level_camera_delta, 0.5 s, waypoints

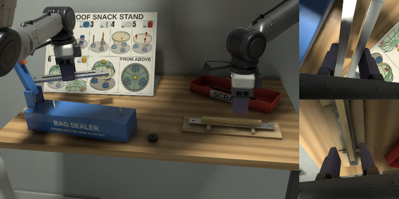R 229 410 747, 0 100 0, 21 0 98, 38. L -273 361 909, 0 100 0, -17 0 99, 41. Base. Camera 488, -2 45 89, 100 5 0

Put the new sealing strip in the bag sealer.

R502544499500500500486 L500499500500500500492
